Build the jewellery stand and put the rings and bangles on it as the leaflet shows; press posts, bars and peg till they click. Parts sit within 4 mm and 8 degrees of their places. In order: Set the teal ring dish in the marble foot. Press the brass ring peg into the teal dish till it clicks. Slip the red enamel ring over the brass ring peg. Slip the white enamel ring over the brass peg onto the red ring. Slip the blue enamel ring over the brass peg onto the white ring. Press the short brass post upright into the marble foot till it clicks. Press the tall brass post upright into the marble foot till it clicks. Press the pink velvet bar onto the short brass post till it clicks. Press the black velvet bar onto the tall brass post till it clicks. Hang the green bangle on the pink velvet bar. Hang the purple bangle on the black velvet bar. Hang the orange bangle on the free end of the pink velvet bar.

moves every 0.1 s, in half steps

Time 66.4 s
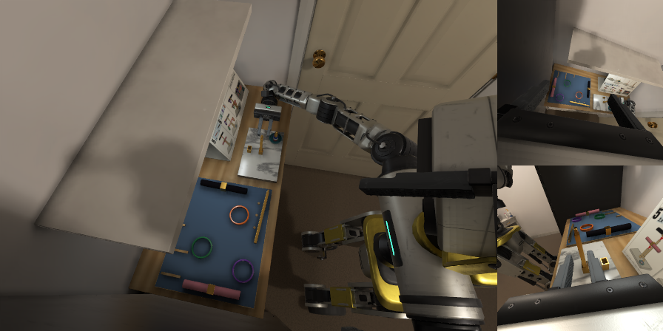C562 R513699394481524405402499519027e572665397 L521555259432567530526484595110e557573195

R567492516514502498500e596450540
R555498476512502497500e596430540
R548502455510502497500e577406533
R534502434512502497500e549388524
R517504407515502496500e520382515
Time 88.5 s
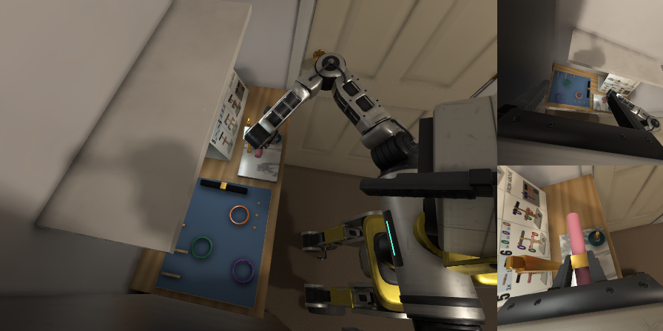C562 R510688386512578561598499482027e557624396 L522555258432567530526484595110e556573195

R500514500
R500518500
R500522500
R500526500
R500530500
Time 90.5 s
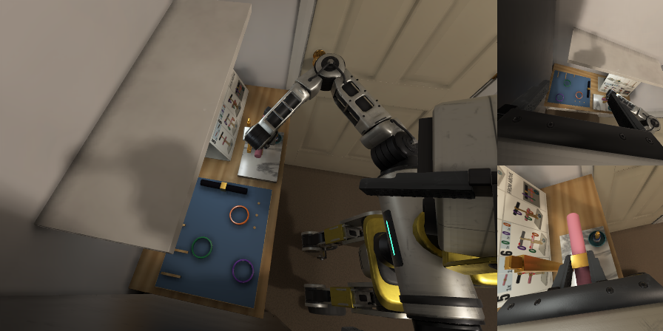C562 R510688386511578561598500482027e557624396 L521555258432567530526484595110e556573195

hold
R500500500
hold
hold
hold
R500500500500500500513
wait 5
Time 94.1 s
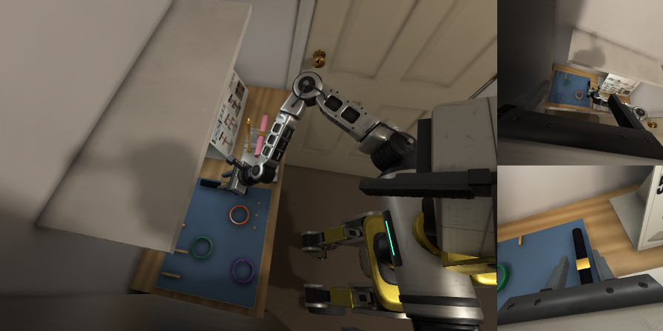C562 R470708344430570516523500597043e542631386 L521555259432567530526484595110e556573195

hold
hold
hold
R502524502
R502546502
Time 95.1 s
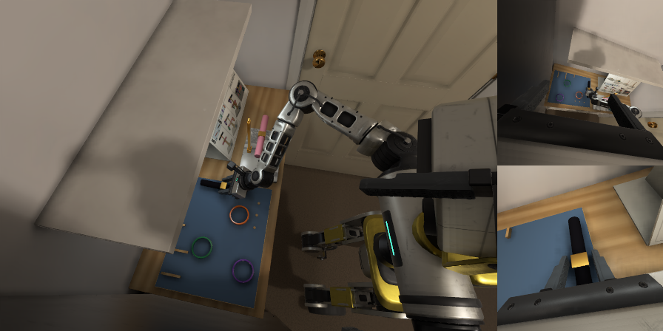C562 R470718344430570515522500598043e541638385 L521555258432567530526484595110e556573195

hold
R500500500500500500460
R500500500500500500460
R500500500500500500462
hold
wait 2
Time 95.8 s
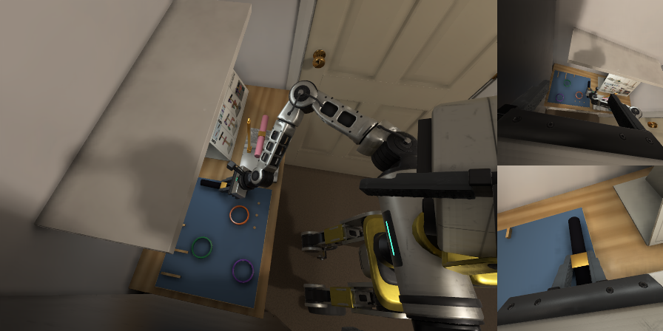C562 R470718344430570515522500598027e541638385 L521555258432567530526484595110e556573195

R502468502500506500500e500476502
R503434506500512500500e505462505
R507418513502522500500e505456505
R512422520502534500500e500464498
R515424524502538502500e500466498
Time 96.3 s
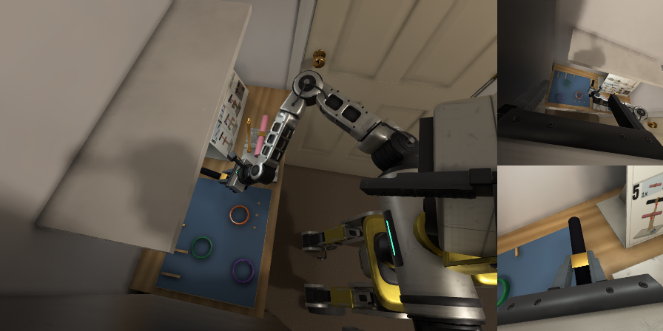C562 R472701347434570529540500592027e542630386 L522555259432567530526484595110e556573195

R519426526502538502500e500468496
R521426529502540502500
R521426529502540500500
R521426529502538500500
R523426529502538500500
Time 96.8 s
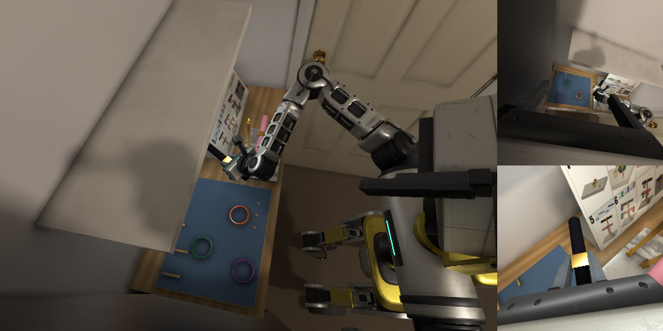C562 R477683354446568549567499575027e543622385 L521555258432567530526484595110e556573195

R525426529502540500500
R524428531502540500500e503466492
R526430533502538502500
R530432534504538502500
R534434538504538500500e511460493
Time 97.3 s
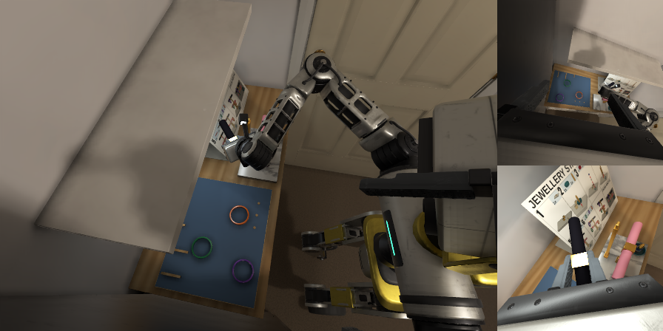C562 R485663364468567567590499543027e544615384 L522555259432567530526484595110e556573195

R537440541502538500500e519444492
R545450546502540500500e527446497
R550464552502540500500e530458504
R554486557502538500500e528484516
R556508557502538500500e525506525
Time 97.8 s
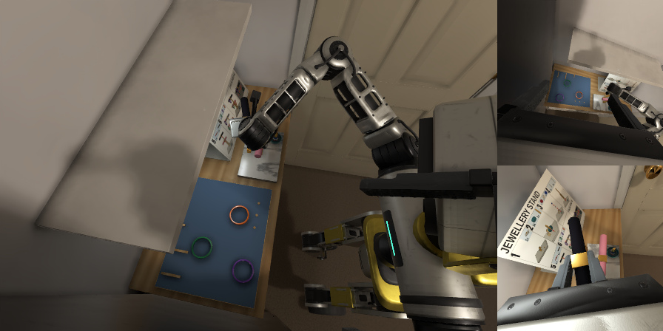C562 R496653376491566575599499513027e551604385 L522555258432567530526484595110e556573195

R549526558502538500500e519518524
R533532558502538502500
R497530544502532502500
R467524526502522500500
R467512508
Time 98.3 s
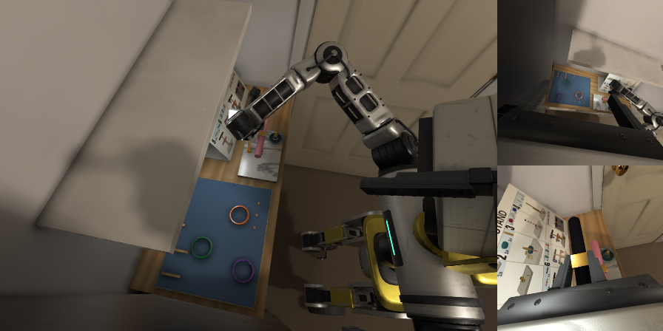C562 R499661388514565575598500481027e550608387 L521555259432567530526484595110e556573195

R486504500500502500500
hold
hold
hold
R498502500
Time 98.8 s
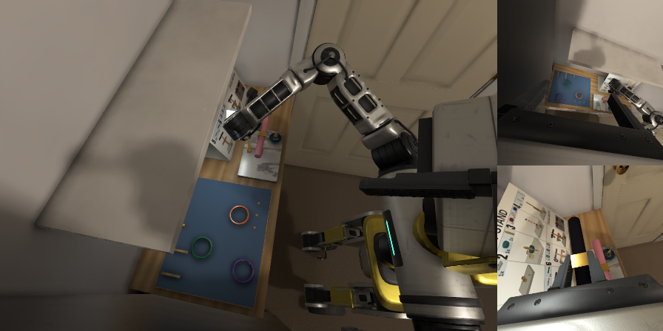C562 R498661388514565575598500481027e549609386 L521555259432567530526484595110e556573195

R498504502498500500500
R498510502496500502500
R500512500494500503500
R500512500492500503500
R500512500492500501500
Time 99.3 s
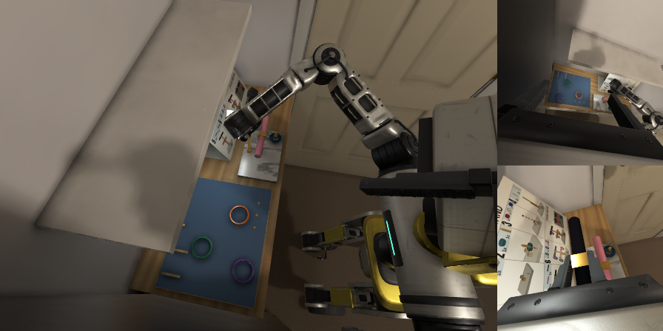C562 R497663389513569571598501481027e550610387 L522555259432567530526484595110e556573195

R500514500
R500512500
R500512500
R500514500
R500518500
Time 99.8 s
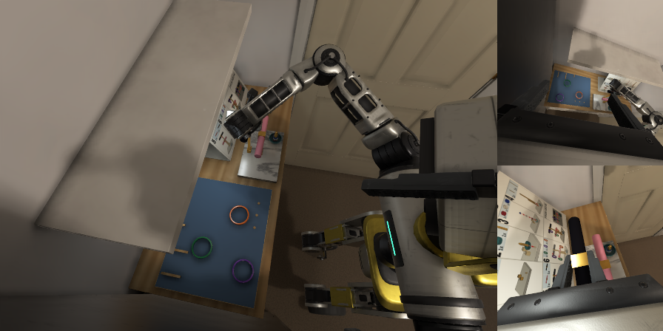C562 R497665389513569571598501481027e549611387 L522555258432567530526484595110e556573195

R500524500
R500528500
R500532500
R498502502500500500500
R498502500496500500500
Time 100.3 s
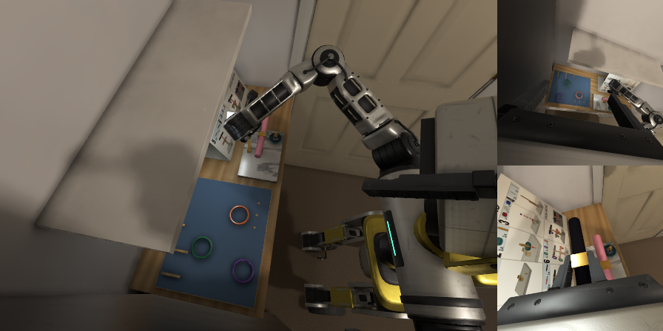C562 R497665389513568572598501481027e549611387 L522555258432567530526484595110e556573195

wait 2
R498502500
hold
R500502500
R500500498496498500500
R500496498
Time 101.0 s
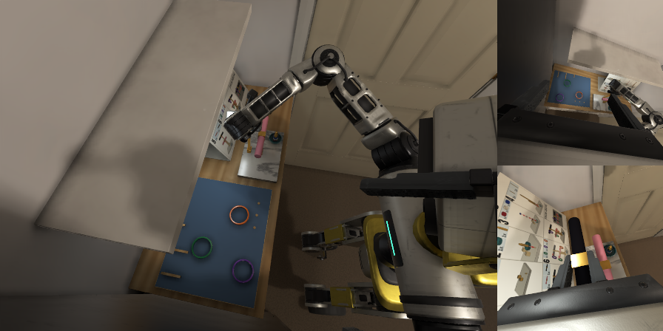C562 R497665389513569572598501481027e549611387 L522555258432567530526484595110e556573195

hold
R500496498498500500500
hold
hold
R500498500500500500500
hold
hold
hold
R500500500
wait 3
R500500500500500500513
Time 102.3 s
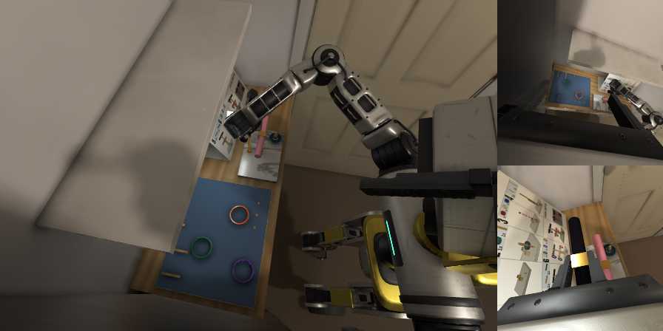C562 R497665389513569571598500481027e550611388 L521555258432567530526484595110e556573195

hold
hold
hold
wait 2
R492498465500496500540
R484498432500490500540
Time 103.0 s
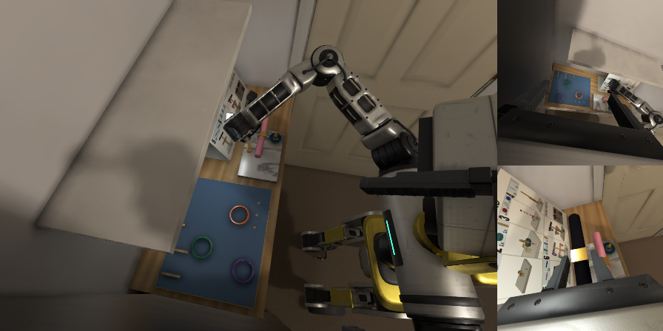C562 R496665384512569571599500483055e548611386 L522555259432567530526484595110e556573195

R476506417502478502540
R469518420502466502518
R467526422502462502500
R467528423502462500500
R465530423502460500500e469500460
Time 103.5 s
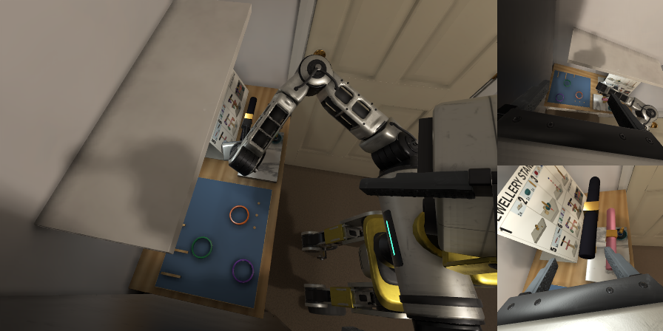C562 R488670363489568573599502514088e539611377 L521555258432567530526484595110e556573195

R465532421502460502500e469500458
R465532423502460502500
R465532423502460502500
R465532421502460502500
R465532421502462502500
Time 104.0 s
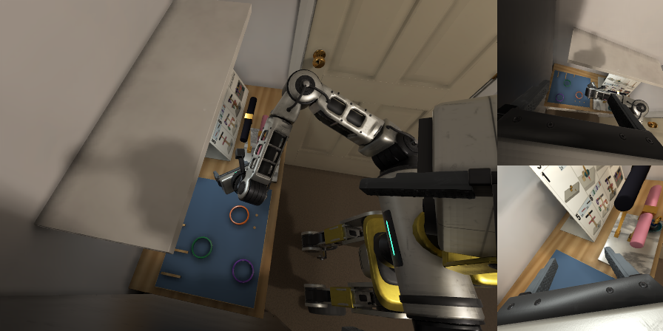C562 R479679342462566565587503549088e531613366 L521555259432567530526484595110e556573195

R465534421502462500500
R465534421502460502500
R465532421502460502500e481512459
R465534421502460502500e481514457
R465534421502460502500e483516460
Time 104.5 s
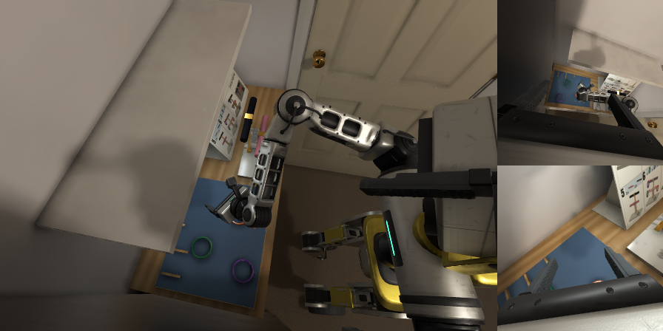C562 R470688321440564548564502577088e525617354 L522555258432567530526484595110e556573195

R467536422502460500500
R467534422502462500500
R467534420500462502500
R467536422500460502500
R467538422502460502500e490526465
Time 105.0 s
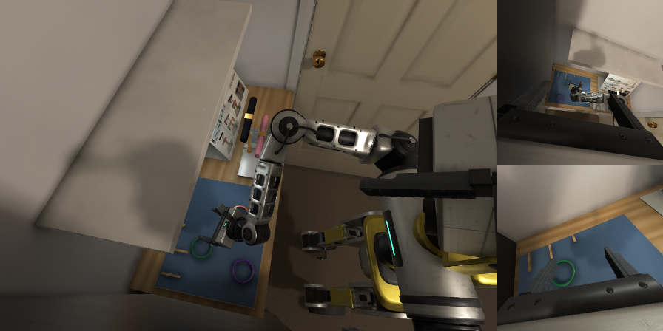C562 R461697300426563525533501594088e521624345 L522555258432567530526484595110e556573195

R467540423502460502500e492524465
R466544427502462502500
R468550450502468500500
R471552472500476500500
R481534490500486502500
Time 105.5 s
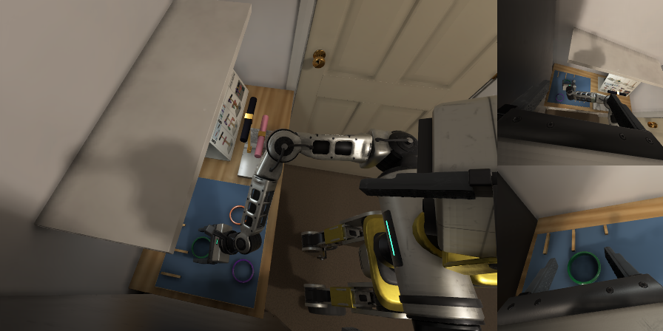C562 R454709286422562506507500600088e520633337 L521555258432567530526484595110e556573195

hold
R500500502500500500500
hold
hold
R500522502
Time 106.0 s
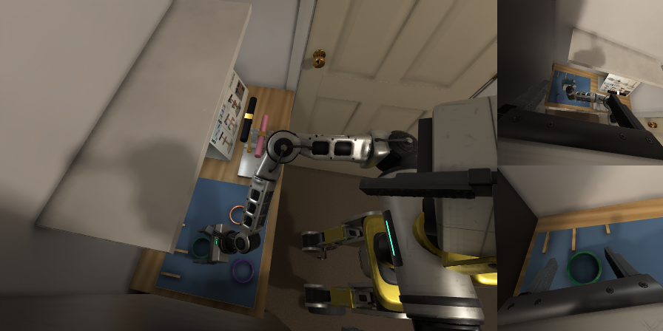C562 R453710286421561504505500600088e520634337 L521555259432567530526484595110e556573195

R502542502
R502544500e500526486
R500530500
hold
hold
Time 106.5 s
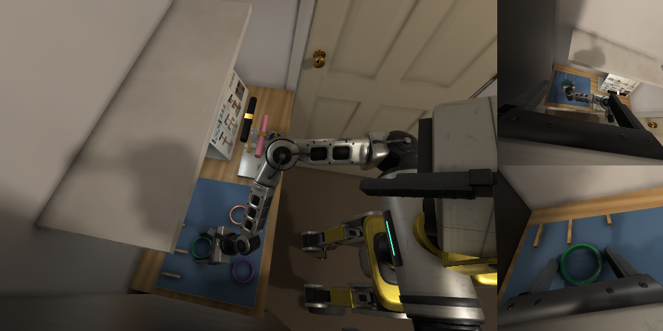C562 R453719286421561504505500600088e520639335 L521555258432567530526484595110e556573195

R500500500
hold
R500500500500500500479
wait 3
R500500500500500500495
hold
hold
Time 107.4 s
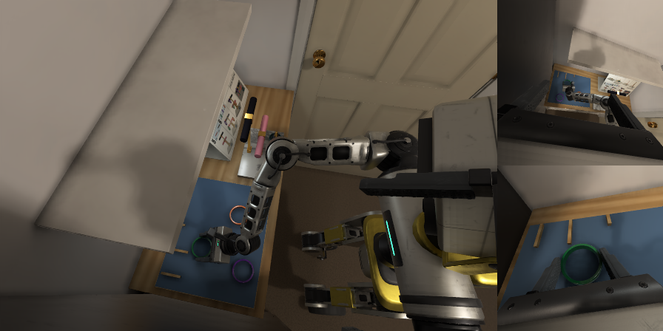C562 R453719286421561504505500600072e520639335 L521555258432567530526484595110e556573195

R503474504505496495500
R509452509509492489500
R519450522516488484500
R530468534521484478500e507456543
R535478543523480477500e510468554
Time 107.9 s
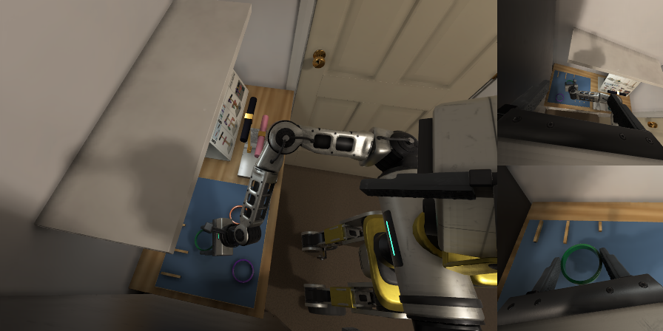C562 R458709292430571505494487599072e520629341 L521555258432567530526484595110e556573195

R537482545523480475500e512476554
R537484547523480475500e513470544
R537486547523480475500e514466536
R539486547525480475500e514480538
R541488547525482475500e514486536
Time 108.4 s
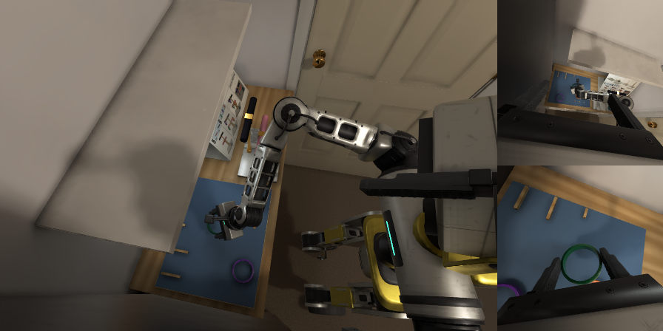C562 R468705304446584510471470591072e524622353 L521555258432567530526484595110e556573195

R539488547523482475500
R539486547523480477500
R538486549523480477500
R538488549525480475500
R538488549525480475500
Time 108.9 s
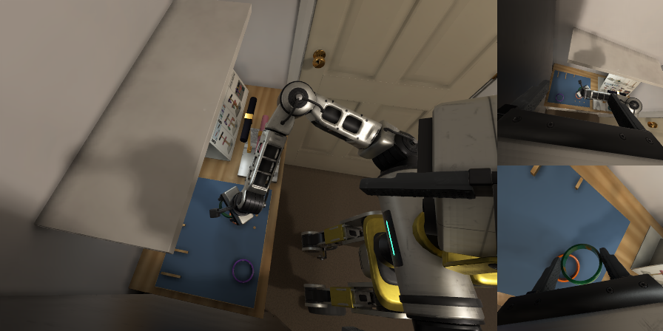C562 R478702317463590521448461576072e527616360 L521555259432567530526484595110e556573195

R538486549525480475500e512488520
R538486551523482475500e511498524
R540486549523482475500e512496522
R538486549523480475500
R538484551525480477500
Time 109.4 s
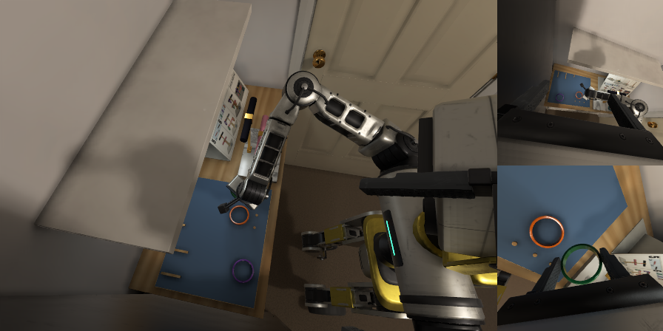C562 R488698330478591535427461556072e531613366 L521555259432567530526484595110e556573195

R538486551525480477500e510500517
R536486551525482475500e510506521
R536486551523482475500
R536484551523482475500e512502520
R536484553525480477500e512508522
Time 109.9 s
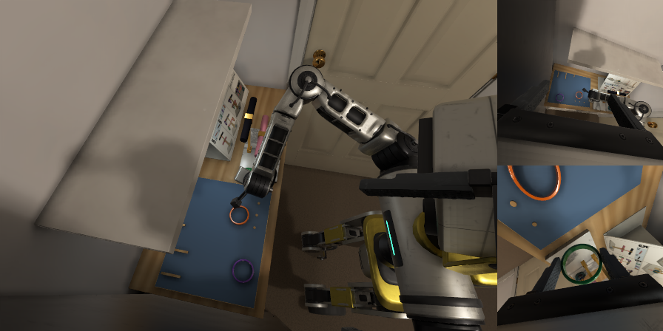C562 R498694344490585552411469533072e534613371 L521555258432567530526484595110e556573195

R532484552523480477500e512504520
R528488556521484478500
R522492553518488482500
R512496534511492489500
hold
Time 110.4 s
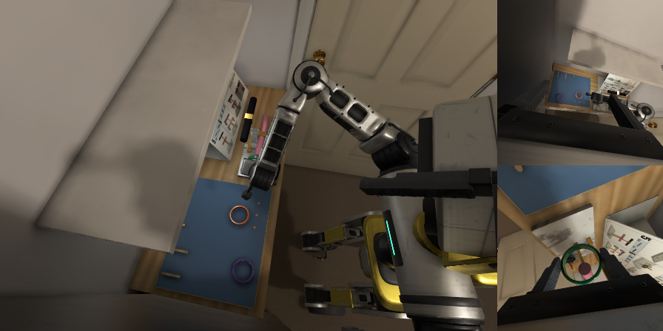C562 R504691356495577563404480518072e537613375 L522555259432567530526484595110e556573195

hold
R500500500
R502500504
R505500527
R508502551
R510506564e540518551
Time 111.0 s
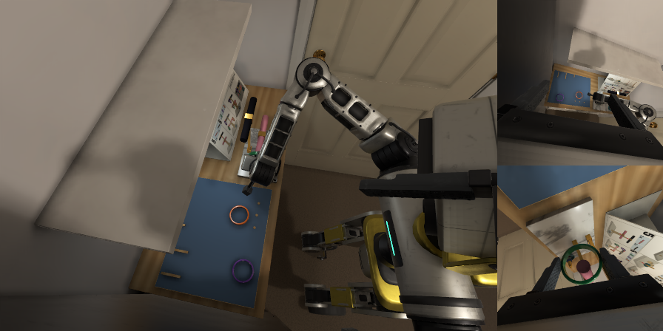C562 R504691359496577563404479518072e540613380 L521555258432567530526484595110e556573195

R511510560e540526551
R509514543e528526536
R505514525e514518518
R503510508e505514509
R502504502e502504502
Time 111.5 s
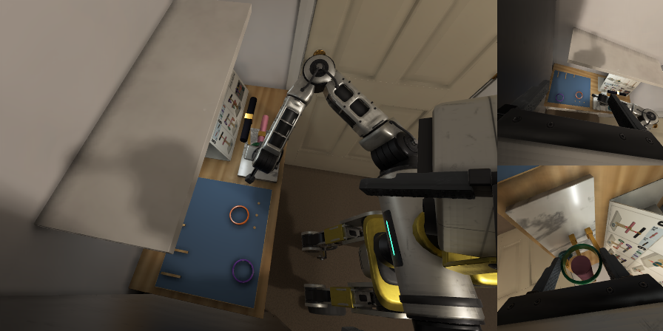C562 R506694371495577563404479518072e547619388 L521555258432567530526484595110e556573195

hold
hold
R500500500500500500516
hold
hold
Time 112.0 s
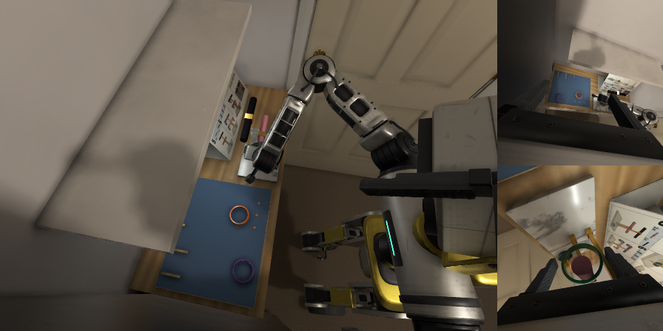C562 R507695371495577563404479518088e547619388 L521555258432567530526484595110e556573195

hold
hold
hold
R498496496
R499478474494500501500
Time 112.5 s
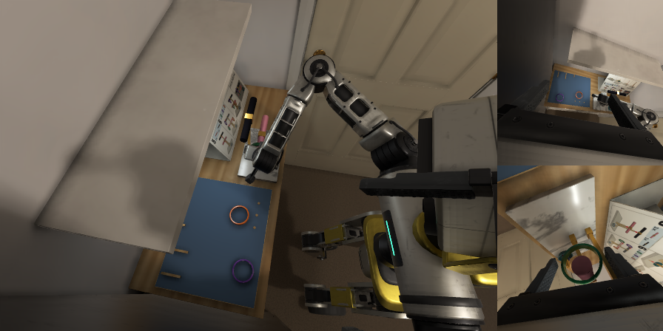C562 R507694371495577563404479518088e547619388 L522555259432567530526484595110e556573195

R500460450487500505500
R496468429477502507500
R492490416469504508500
R489508410463504510500
R487512408463504510500
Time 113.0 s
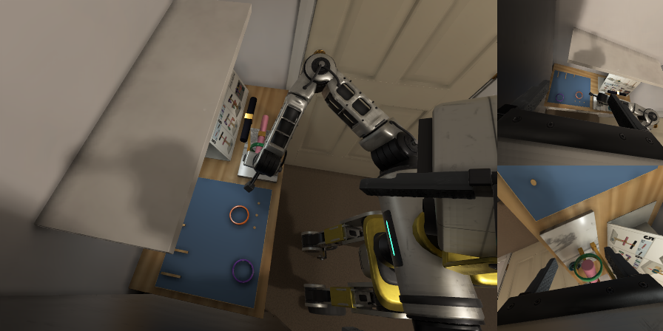C562 R505689354492588548405478524088e545617386 L522555258432567530526484595110e556573195

R487514408462504512500
R487516410462502512500e487510490
R487518410460502511500e489512493
R487516408460504511500
R487518410463504510500
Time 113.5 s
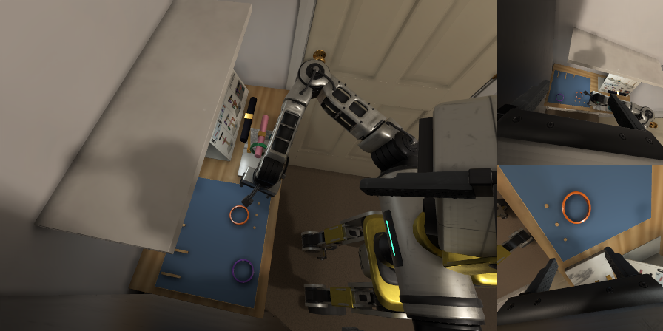C562 R502694328483598512409479536088e541620383 L522555259432567530526484595110e556573195

R487518410462502512500
R485516410462502512500
R484516412462504512500
R484516412462504512500e484528486
R486516412460502511500e486530486
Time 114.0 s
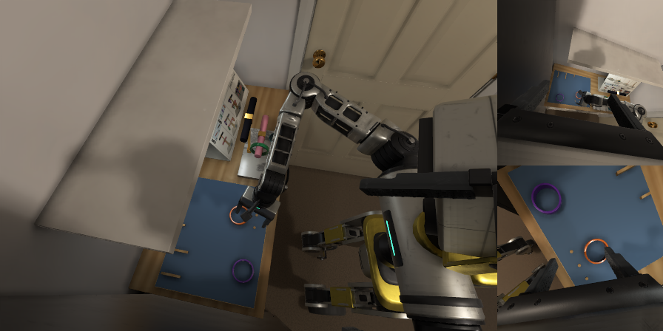C562 R498698304473594480412484545088e537628380 L521555259432567530526484595110e556573195

R486516412460502511500
R486518412462504512500
R484518412462504512500
R484518413462504512500
R484520415462504512500
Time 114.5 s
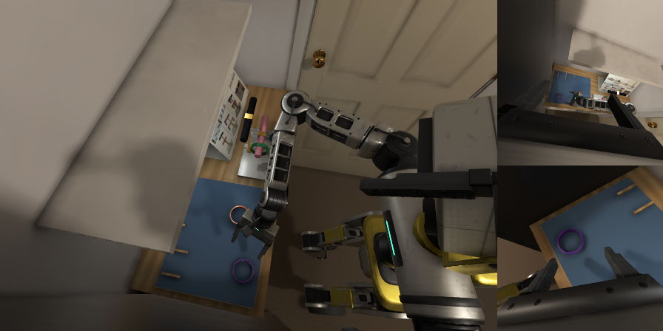C562 R495702282465581453414492551088e533641375 L521555258432567530526484595110e556573195

R484524419462502512500e497576475
R482536435469502508500e501574474
R483542456477502507500e507570477
R491530477487502505500
R497512494
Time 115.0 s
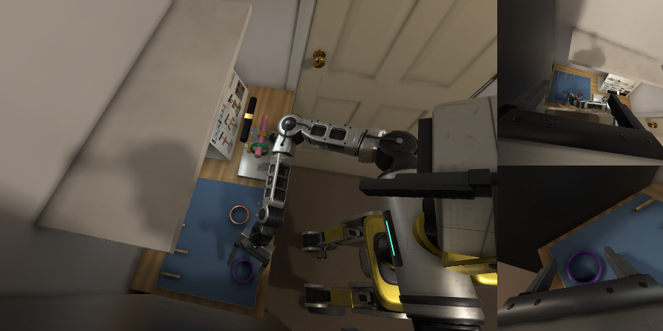C562 R491710265458562434416500554088e533658369 L521555258432567530526484595110e556573195

hold
hold
R500522504
R500540504
R500542502
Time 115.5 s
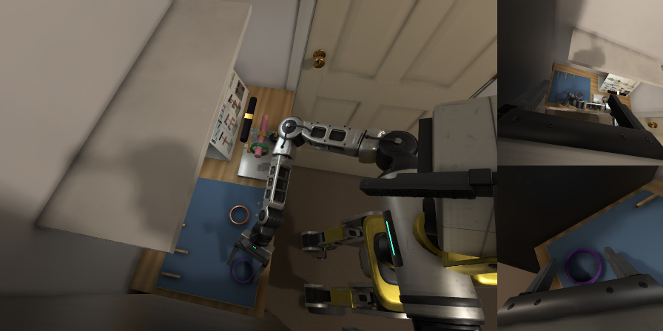C562 R491714265458562434416500554088e534662368 L522555258432567530526484595110e556573195

R500528502
R500516502
hold
hold
hold
R500500498500500500480
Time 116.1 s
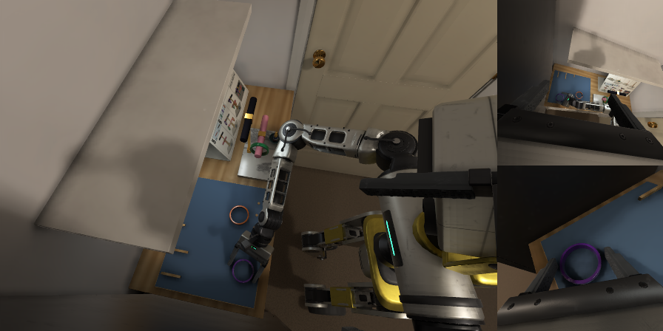C562 R490719266457562434416500554088e535664368 L521555258432567530526484595110e556573195

hold
R500500500
hold
hold
R500500500500500500493
R500500500500500500504
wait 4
R499470508508500501500
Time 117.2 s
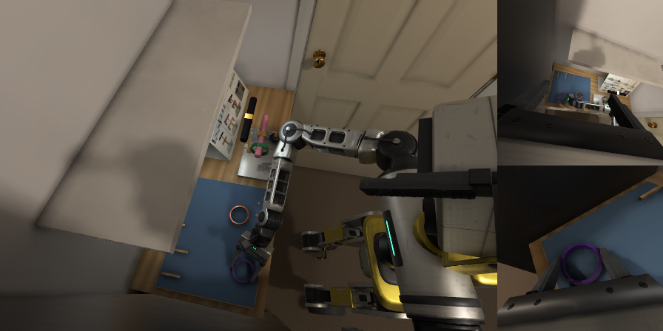C562 R490719265457562434416500554073e535664368 L521555258432567530526484595110e556573195

R500444518516502500500e479440508
R499438538526504499500e476416511
R499450558535504496500
R500458570537504496500
R499462574539504497500
